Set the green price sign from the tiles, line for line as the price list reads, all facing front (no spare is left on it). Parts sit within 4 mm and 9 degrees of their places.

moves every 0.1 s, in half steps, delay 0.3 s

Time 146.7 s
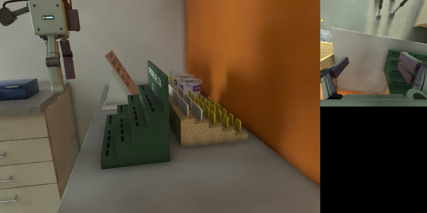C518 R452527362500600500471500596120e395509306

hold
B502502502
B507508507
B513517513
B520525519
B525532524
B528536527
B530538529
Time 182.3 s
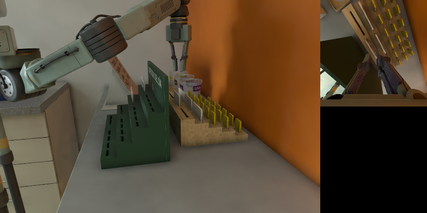C518 R517536473500600500593500463016e464508408

R522562502501468498500
R512552500498484499500
R503538499500494500500
R500522500
R501508498501500498500
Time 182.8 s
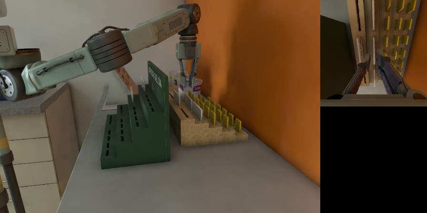C518 R526553473500600500599500513016e467515409

hold
hold
R500510500
R500522500500502500500
R500530500
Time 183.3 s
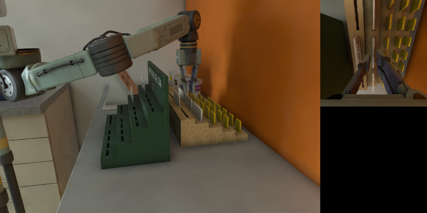C518 R526557473500600500599500514016e467518407

R501528498
R501522498
R500514500
R500508500
hold
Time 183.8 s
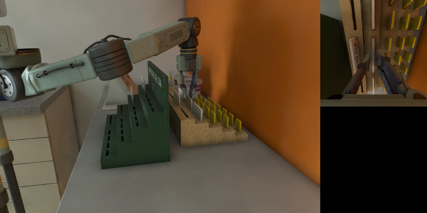C518 R526563473500600500599500513016e467520406

hold
hold
R498500499500500500484
hold
R500500500
hold
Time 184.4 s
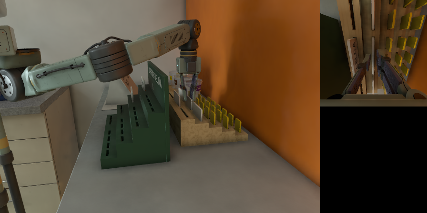C518 R526565473500600500599500513016e468521406

hold
hold
hold
hold
R500498500
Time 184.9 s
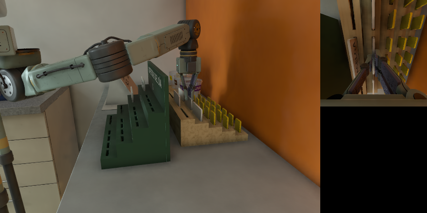C518 R526565473500600500599500513004e468521406

R500496500
R500486500
R500470500
R500450500
R499430502
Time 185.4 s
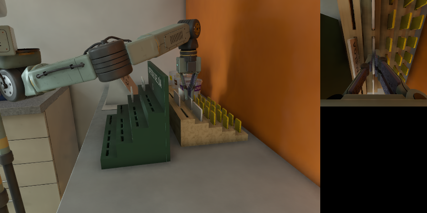C518 R526564473500600500599500513004e467521406

R495422509500506500500
R489424521500516500500
R481432538500532500500
R471442555500550500500
R462450566500560500500
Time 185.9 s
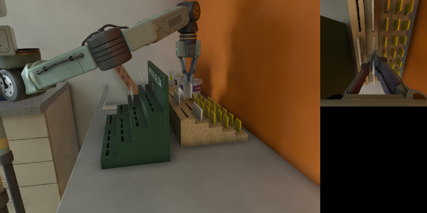C518 R525547474500600501600499510004e467514409

R457458570499562502500
R457468565499560502500
R457472563500562500500
R456476560501562498500
R453476558500562500500
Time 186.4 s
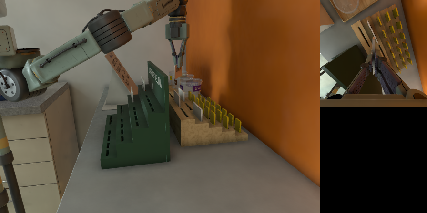C518 R516533490500600500592500462004e466503420

R451478552502562501500
R451482549502562501500
R444484545502562501500e495486520
R438484539500562500500e499496516
R434488530500564500500e502502508
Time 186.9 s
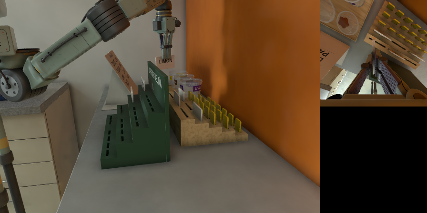C518 R504527505500600500556500417004e464495429

R433492517500562500500e499500497
R432496500502562501500e494494480
R431500483501564503500e495500466
R436506467501562503500e495504455
R443514455499562502500e498516447
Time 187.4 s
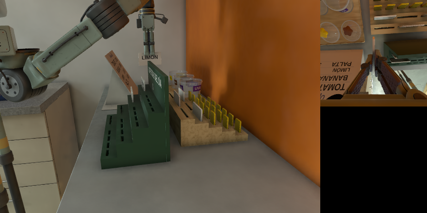C518 R486524513501600500502500400004e463493432

R452516445499562502500e490510440
R458520439499564502500e476498431
R463524435499562502500e479506428
R465530431501562503500e483520428
R470536430501562503500e473516425
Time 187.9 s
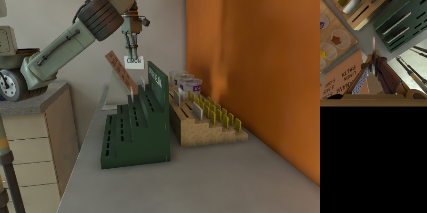C518 R471527502501600500446501416004e461494419

R472542427499564502500e458506420
R476550429499562502500
R481562432499560502500
R488570448499544502500
R494572468500520500500
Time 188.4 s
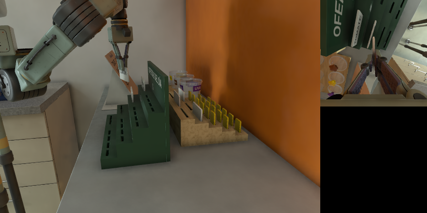C518 R462536484501600500409501459004e453496399

R497564486e501528479
R499554494500500500500
R498542499
R500528500
R500514500
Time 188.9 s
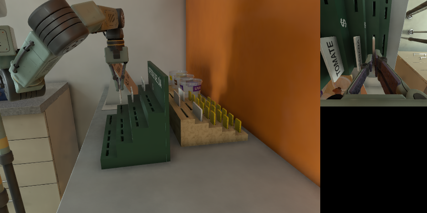C518 R459554474500600500401500484004e445500385

R500506500
hold
hold
hold
hold
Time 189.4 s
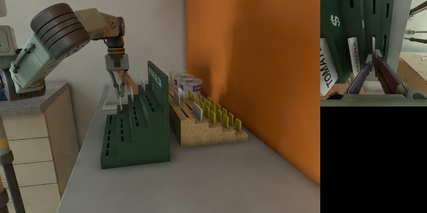C518 R459560474500600500401500484004e446503385

R501504498
R501508498
R501510498502500501500
R501510498
R500510500
R499510502
R500512500
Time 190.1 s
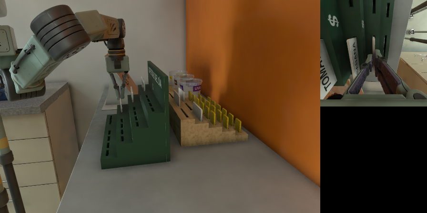C518 R459562474500600500401500484004e447504384

R500512500
R500512500
R500510500
R500510500
R500508500
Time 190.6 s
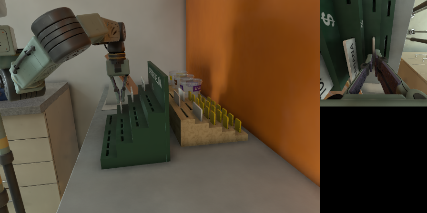C518 R459565474500600501401500484004e447505384

R500500500
R500498500
hold
hold
hold
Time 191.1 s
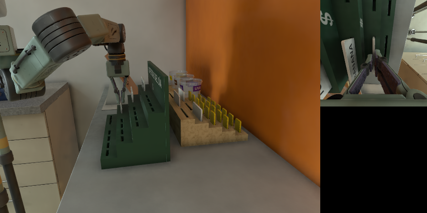C518 R459565474500600500401500484004e447505384

hold
R500500500500500500510
hold
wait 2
R500498500
R500496500
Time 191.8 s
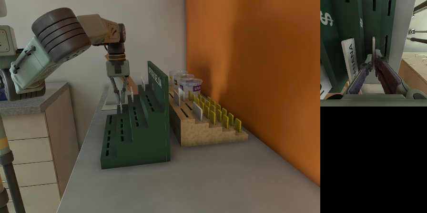C518 R459565474500600501401500484009e447505384

R501494498
R501482498
R500466500
R501448510500490500500
R504432521500478500500
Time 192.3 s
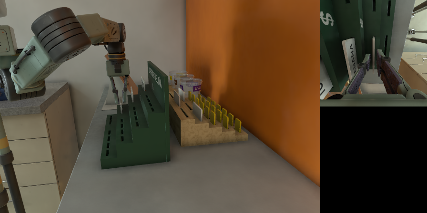C518 R459565474500600501401500484016e447505384

R508430536499462502500
R514434553499446502500e545494561
R522450563498440499500e553502570
R526460568501438498500e553506575
R532468567500436500500
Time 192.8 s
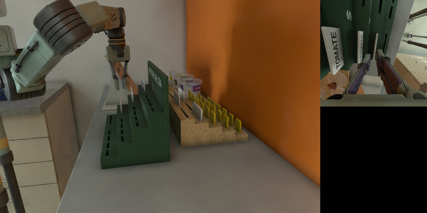C518 R460550478500600501405500468016e448500389

R537476563500438500500
R543480557501438498500
R548484551501438498500
R554486545501438498500
R557490537501440498500
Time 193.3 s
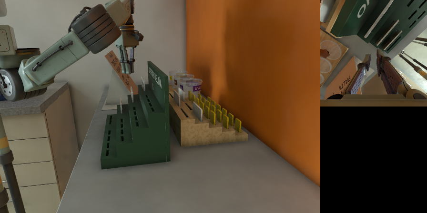C518 R468539495499600500438499422016e462502408

R563494527501438498500
R568496516501438498500e505498529
R570498505501440498500
R570500496501438498500
R570504489501436498500e502500508
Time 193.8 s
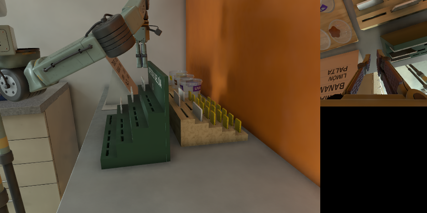C518 R483535506499600500491500400016e469507423

R570508482501438498500e497494501
R567508475499438497500
R564510472499438497500
R565514467501438498500e504510493
R564516462501438498500e499498490
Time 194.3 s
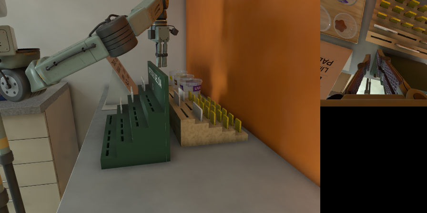C518 R501536505499600500547501412016e469506427

R562518456501438498500e500504488
R560522457501438498500e504514490
R561530455498438499500
R560536452498438499500
R555546456501440498500
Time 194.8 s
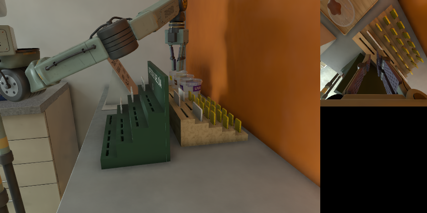C518 R518540496499600500588501452016e470509426

R550556458501442498500e503518483
R535560470498462499500e501512487
R520556482498484499500e501516487
R510546492
R502534497
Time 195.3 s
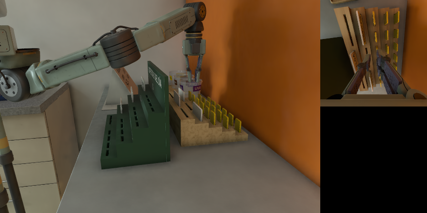C518 R532549485499600500600501501016e471515424

R500518500
hold
R499500502
hold
hold
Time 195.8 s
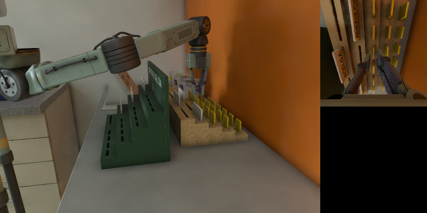C518 R536562481500600499599500513016e472519421

R500508500
R501520503503500499500
R501526503
R499528502
R500524500
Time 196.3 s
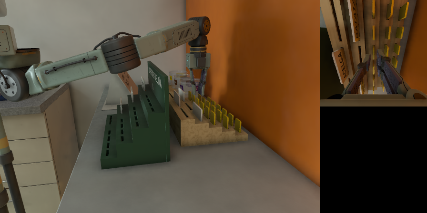C518 R536562482500600499599500513016e472519421

R500516500
R500508500
hold
hold
R500500500500500500484
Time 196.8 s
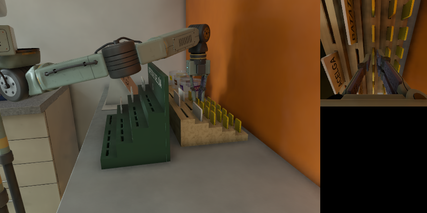C518 R536569482500600501599500513016e472522419

hold
hold
hold
hold
hold
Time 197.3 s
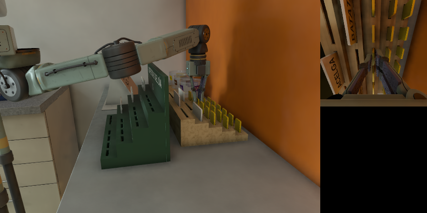C518 R536569482500600501599500513007e472522419

hold
hold
hold
R500498500
R500494500
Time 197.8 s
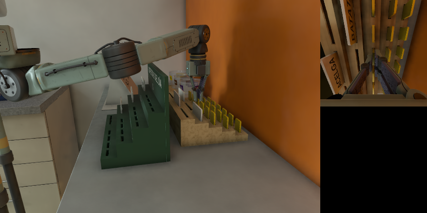C518 R536569482500600501599500513004e472522419

R500480500
R500466500
R500442500
R500422500
R490402501500512500500
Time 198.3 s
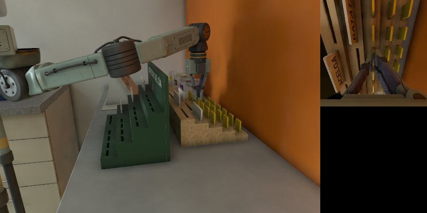C518 R536566482500600501599500513004e472522420

R476390501500528500500
R460390501499544502500
R443394500499556502500
R432408496499562502500
R426418490499564502500
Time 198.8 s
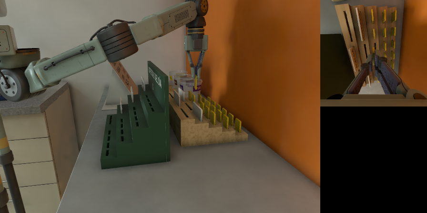C518 R533542482500600501600500499004e470510423

R419430483499564502500
R416442476502564501500
R416456469501564503500
R415468462501564503500
R415482455501564503500
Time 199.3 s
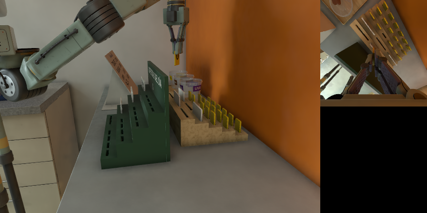C518 R513519480501600500583499444004e461496417

R418494450501562503500e458498432
R423506446500562504500e479532431
R429516440500564504500e489552430
R434524436501564503500e482554430
R438532433499564502500e467546428
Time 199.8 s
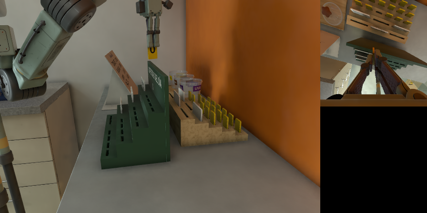C518 R491513468501600500538500407004e448488400

R444540430499564502500e454536429
R450546429501564503500e443532429
R455552428501564503500e428528430
R460554428501562503500e419522436
R462558428501562503500e415524440
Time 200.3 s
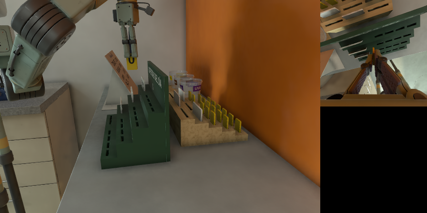C518 R474521451501600500479500402004e440500380

R467560428499562502500e410522447
R474562432499558502500e396500459
R478560437500554500500e396492471
R480556441500548500500
R485556444500544500500
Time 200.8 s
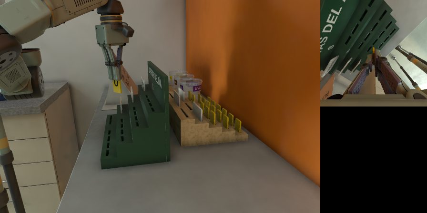C518 R464537431500600500429500430004e418507363

R489554446500540500500
R491550450500536500500e457534483
R494544456498530499500e477552481
R496544460497528501500e487562480
R498540466500520500500e493568484
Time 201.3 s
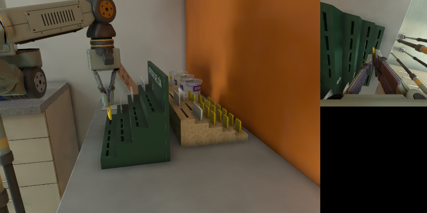C518 R460552416500600501406500465004e396509357

R497534470500512500500e495570485
R498530473e500570488
R500528477e507566493
R502522482e505548496
R500516488e500522500
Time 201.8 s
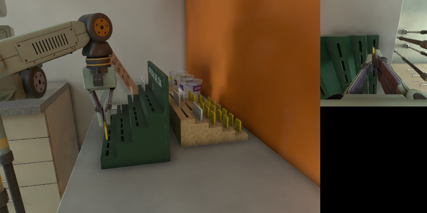C518 R459563406500600501401500484004e392526352

R499514494e500518500
R500514500e507526497
R502512501e506520499
R500510500e500512500
hold
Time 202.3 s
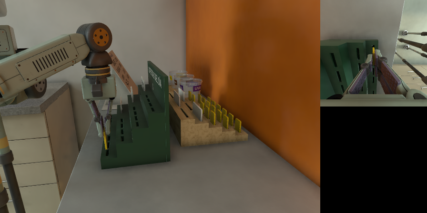C518 R459567403500600500401500484004e392538351

R500502500
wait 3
R501502498
R501504498
R501508498
R501510498
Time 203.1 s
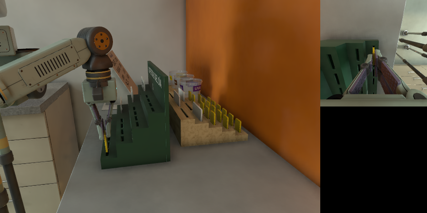C518 R459570403500600500401500484004e392541351

R500512500
R498512499
R498512499e501516503
R500510500e508526502
R500510500e505520503
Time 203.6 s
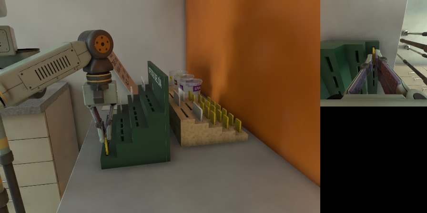C518 R459572402500600500401500484004e392542351

R500512500e503512502
R500512500
R502510501
R500500500
hold
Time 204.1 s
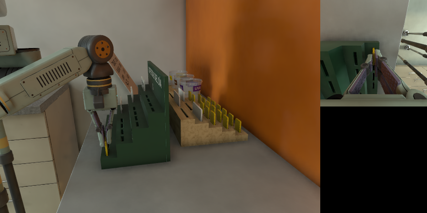C518 R459575402500600500401500484004e392547351

hold
hold
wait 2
R502500501500500500510
hold
hold
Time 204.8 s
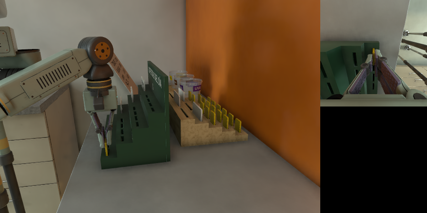C518 R459575402500600500401500484004e392547351

hold
hold
R500498500
R500494500
R500480500e500470500
R499464502e499454497
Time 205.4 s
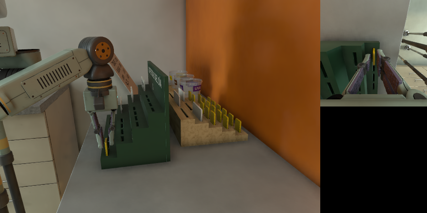C518 R459575402500600500401500484016e393547351

R500462507e500448500
R502462515500498500500e501434503
R508448533500482500500e510402511
R513426551500462500500e521380520
R522414563500446500500e540384530
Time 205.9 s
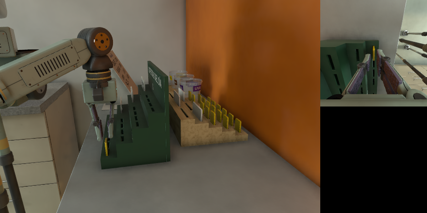C518 R459570403500600500401500484016e392539351

R527416566502440501500
R529422567502438501500
R532426569500436500500
R533434568500436500500
R536440567502436501500e581470543
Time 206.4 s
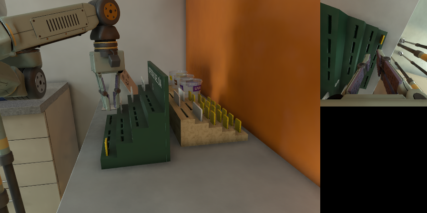C518 R463552415500600499410500455016e401513356

R541446567502436501500e577470547
R544450569500436500500
R547458569501436498500
R549464570501436498500
R551470569500436500500e571486565
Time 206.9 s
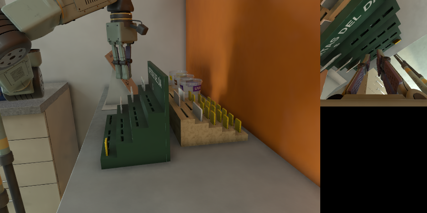C518 R472534433499600499451499413016e424504367

R554478569500438500500e562488567
R556486570501438498500
R557494568501438498500
R561504568501436498500
R562512567501436498500e551510569
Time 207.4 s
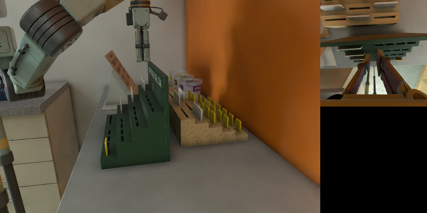C518 R487523454499600499515500401016e444500385

R565522566500436500500e536496567
R565530562501438498500e533498565
R566540557501438498500
R567550555501436498500
R566560553501438498500
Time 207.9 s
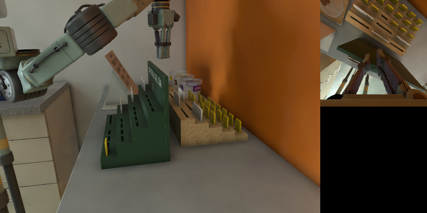C518 R503524472499600499568500427016e459502405

R567568551501438498500
R565580547499438497500e526536553
R564586542499442497500e518528547
R556580532501456498500e515528537
R546576524501470498500
